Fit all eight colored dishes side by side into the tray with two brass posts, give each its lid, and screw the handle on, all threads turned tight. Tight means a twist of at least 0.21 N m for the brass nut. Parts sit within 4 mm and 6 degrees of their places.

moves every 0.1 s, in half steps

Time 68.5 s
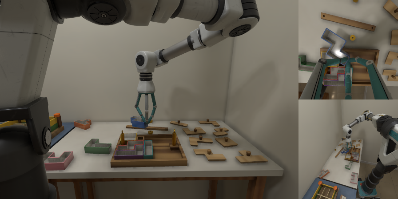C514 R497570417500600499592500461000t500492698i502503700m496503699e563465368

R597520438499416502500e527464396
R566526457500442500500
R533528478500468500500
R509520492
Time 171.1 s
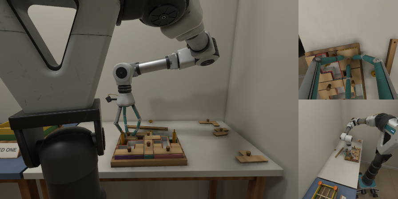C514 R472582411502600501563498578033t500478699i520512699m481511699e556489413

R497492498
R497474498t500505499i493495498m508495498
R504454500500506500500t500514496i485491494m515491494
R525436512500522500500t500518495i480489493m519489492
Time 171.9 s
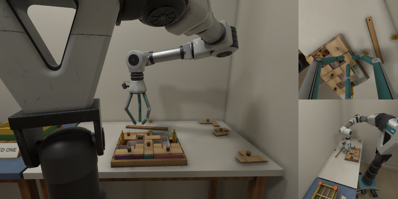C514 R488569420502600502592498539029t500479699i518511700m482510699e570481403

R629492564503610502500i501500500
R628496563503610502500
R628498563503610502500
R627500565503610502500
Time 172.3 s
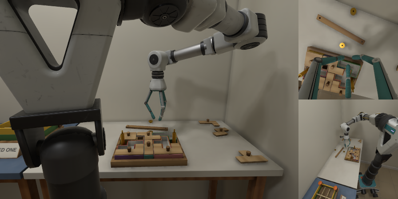C514 R512569432501600502596500471030t500478699i518511699m482510699e584474388

R628502566503610502500
R628504566503610502500
R628504563503610502500
R628506563503610502500
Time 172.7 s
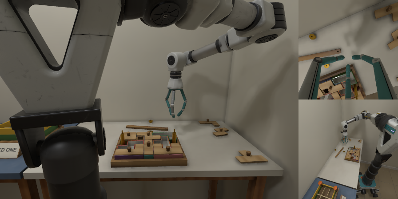C514 R536570444501600502555502416030t500478699i518511699m482510699e589470378

R628508563503610504500
R628510563503610504500
R628512563503610502500
R626514562503610502500
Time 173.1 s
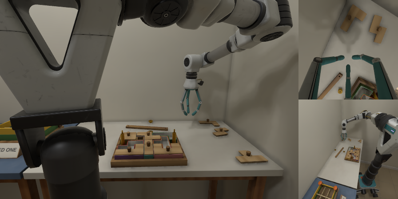C514 R559572456500600503488503401030t500478699i518511699m482510699e591469376

R626516562503608502500
R626518562504608505500
R622524560504604505500e481520538
R612530554503598504500
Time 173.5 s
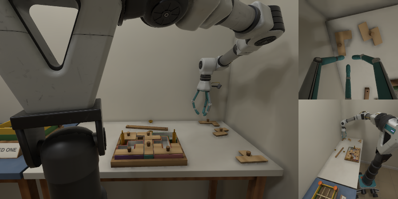C514 R579576466499600504435502424030t500478699i518511699m482510699e589472379

R593532548502580501500
R558534528503552499500
R526530510503524499500
R506518501
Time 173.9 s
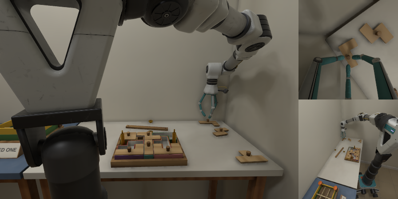C514 R592583473500600504411502454030t500478699i518511699m482510699e585476386

hold
hold
hold
hold
hold
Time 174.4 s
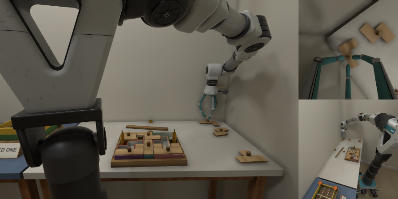C514 R592584473500600505411502455030t500478699i518511699m482510699e584477386

hold
hold
R496494495
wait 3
R497514496i499500500
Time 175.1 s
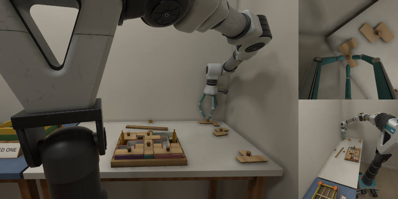C514 R592584473500600505411502454030t500478699i518511699m482510699e585476386

R497530496t500504500i496498500m504498500
R497536496
R500528496t500504500i496497500m504498500
R500514496t500504500i496497500m504498500
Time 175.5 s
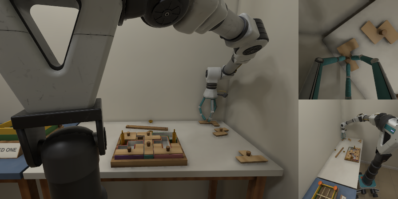C514 R592589473500600505411502454021t500483699i514508699m485508699e583479387

R497504496t500504500i496498500
Rt500504500i496498500m504498500
Rt500504500i496498500m504498500
Rt500501500i499500500m500499500
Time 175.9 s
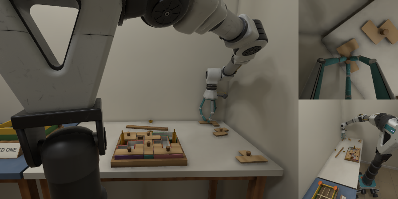C514 R592590473500600505411502454013t500487700i511506700m489507700e583479387

Rt500506498i492495497m507496497
Rt500512495i484491493m515491493
R497494496t500516493i479488490m521488490
R496476495t500515494i481489491m520489491
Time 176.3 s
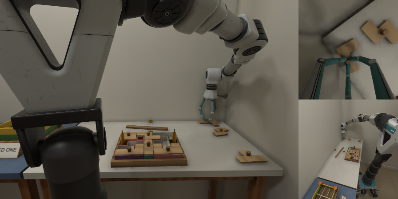C514 R592590473500600505411502454009t500489698i509505699m490506698e583479387

R490458490
R461446471
R430444449498500499500
R404448430498498499500
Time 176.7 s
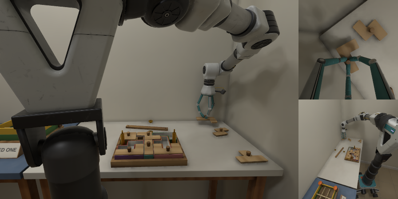C514 R585582467500600505411503454009t500489698i509505699m490506698e587474382

R395456422497496501500
R391464420
R391470420
R391474420497498501500
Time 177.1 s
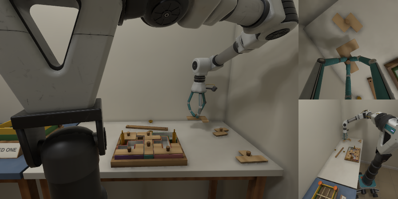C514 R568576455500600504412502453009t500489698i509505699m490506698e592468373

R389478419497496501500
R388480418497496501500
R388482418497496501500
R388486418
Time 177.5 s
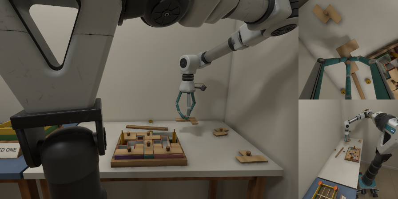C514 R548573441501600504413502451009t500489698i509505699m490506698e593466370

R388490418497496501500
R388494418
R389498419497496501500
R396508423
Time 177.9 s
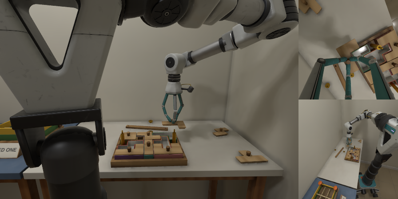C514 R528572427501600503414502449009t500489698i509505699m490506698e592468373

R408518432497498501500
R437526453
R466528474
R488520489
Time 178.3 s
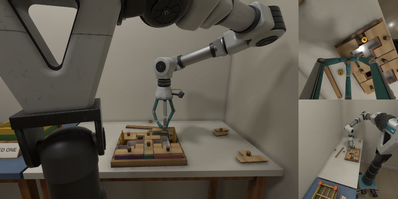C514 R515576418500600502414501449009t500489698i509505699m490506698e589473379

Rt500513495m520489491
hold
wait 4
R498498499
hold
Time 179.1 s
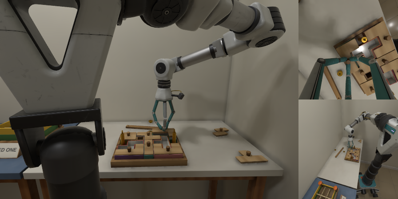C514 R515578417500600502414501449009t500489698i509505699m490506698e589473379

R499498497
R499498497
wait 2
R499498497500498500500
R499500497497496501500
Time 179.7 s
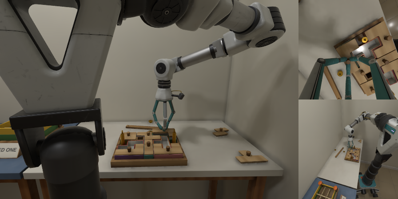C514 R515578417500600502414501448009t500489698i509505699m490506698e589473379

R499500497495496502500
R499502497495496502500
hold
R497502496
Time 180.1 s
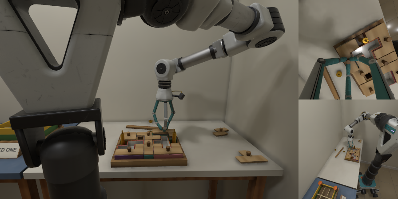C514 R515579417499600499416499446009t500489698i509505699m490506698e589473379

R497504496
R497508496
R498510499
R498510499
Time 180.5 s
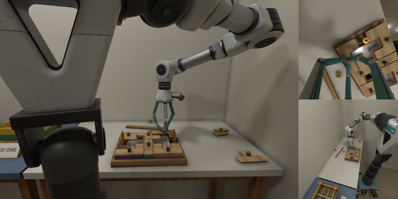C514 R515580417499600499416498446009t500489698i509505699m490506698e588474380

R499510497
R499510497
hold
hold
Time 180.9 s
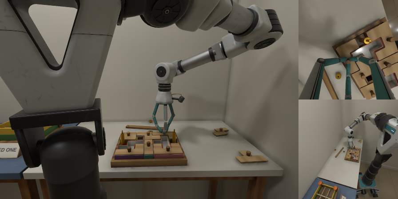C514 R515582417499600499416499446009t500489698i508505698m490506698e588475380

R499498497
Rt500513496m520490492
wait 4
Rt500507498i490494496m512494496
Rt500501500i499499500m501499500
Rt500499500i501500500m499500500
Rt500499500i501501500m499501500
Rt500498500i502501500m499501500
Rt500497500i502501500m498501500
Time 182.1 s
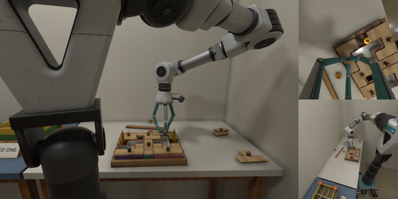C514 R515582417499600499416499446013t500487699i511506699m488507699e588475380

Rt500492500i508504500m493504500
Rt500490501i509505501m492505501
R497498498t500491501i509505501m492505501
Rt500493501i503502500m494503501
